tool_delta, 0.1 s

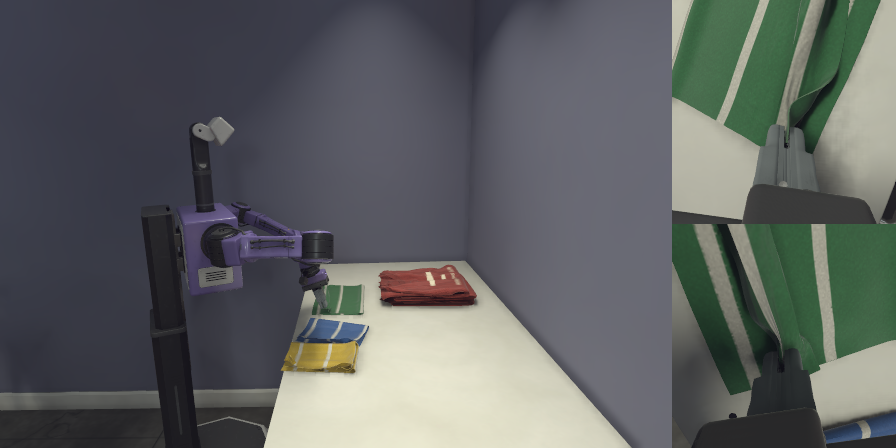R -67 623 1519, 30 95 -2, 95 -30 -8, 3. L -79 625 1782, 50 79 -36, -86 49 -13, 2. Base. Camera 1456, -1 21 98, 100 3 0

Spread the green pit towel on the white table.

R500501498500500500502 L501498498500500500499
